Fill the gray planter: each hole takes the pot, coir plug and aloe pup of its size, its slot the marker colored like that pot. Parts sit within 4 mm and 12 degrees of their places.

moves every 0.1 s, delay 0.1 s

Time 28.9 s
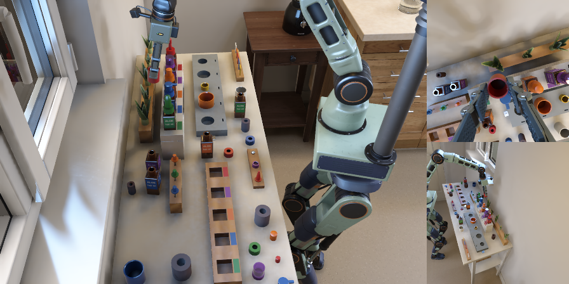C544 R460690533478598500497499600038e559608511

R523493547499504497500
R526497549499503496500
R527501550500503496500
R526504549501503497500
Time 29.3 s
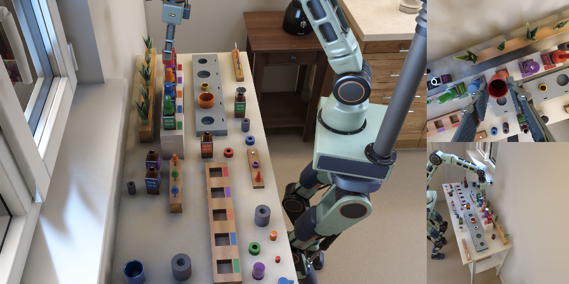C544 R470687554483599500502500600038e561607518

R525507548500503497500
R523510547500502497500
R519515546500502498500
R517519545501502498500
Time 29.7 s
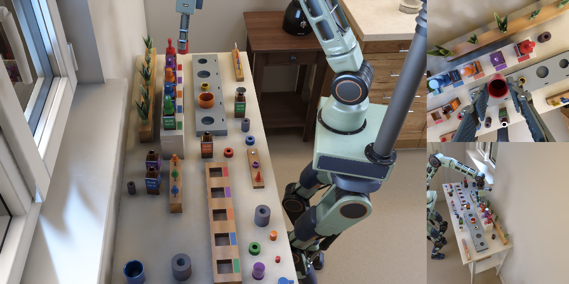C544 R481691575487599500506500600038e562609526

R514523546501502499500
R511526547500501499500e488517523
R510528547500501499500e487521525
R508529546
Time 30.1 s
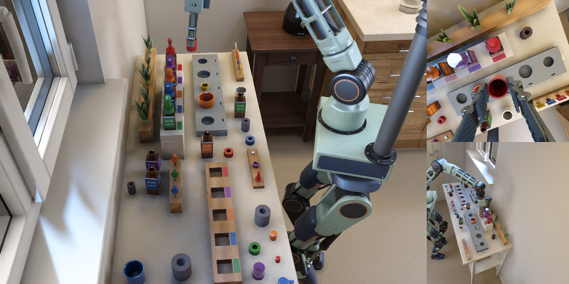C544 R486701595489599500508501600038e558615535

R508530546
R508530545501501501500
R507531545
R506532544500501500500
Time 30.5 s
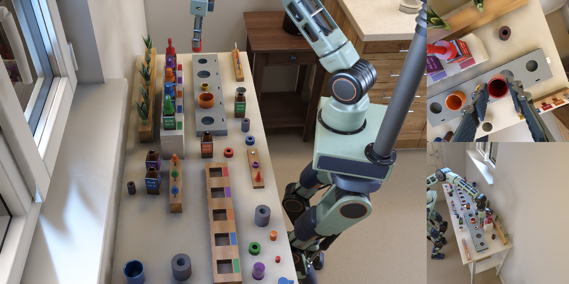C544 R490714615489599501510500600038e554626548

R506535543
R506536541
R506537537
R504538531
